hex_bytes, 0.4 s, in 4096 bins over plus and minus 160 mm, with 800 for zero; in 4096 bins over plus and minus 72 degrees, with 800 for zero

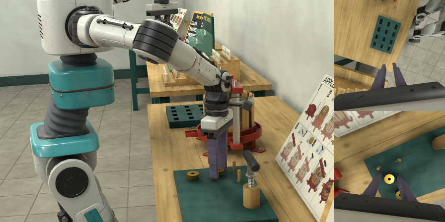R 119 526 1283, -1 100 0, -45 -1 -89, 56. L -26 250 2049, 0 100 0, -86 0 -51, 25. Base. Camera 554, -1 26 97, 100 5 0

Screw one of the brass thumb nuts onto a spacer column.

7FD7FF824807800800903800800800800800800CE4800800800
